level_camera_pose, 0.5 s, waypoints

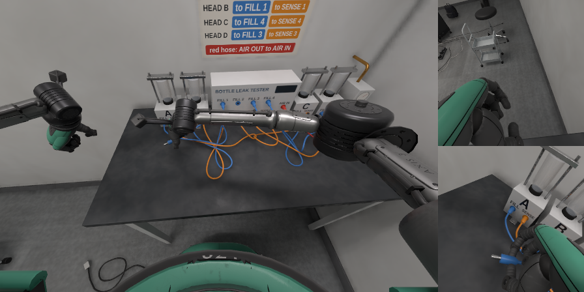R -161 417 351, -21 97 -9, -28 3 96, 1, tips 17 35 105, 21 57 108, 7 46 61, -10 43 55, -22 42 50. L -457 384 343, 0 91 41, 94 -14 33, 13, tips 17 -27 106, 17 -67 108, 6 -43 74, -10 -41 66, -21 -39 60. Base. Head 0 47. Camera 1352, 0 78 63, 100 0 0
R460604338479597491472503596001t500500500i500500500m500500500r500500500l500500500 L386596336500591541594486533013t500500500i500500500m500500500r500500500l500500500 B500500500 E500500

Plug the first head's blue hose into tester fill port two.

R481593340472596495534515593000t504523486i503477483m500499501r500500501 L386596336500591540594486533014i500499500 B500501500 E498497
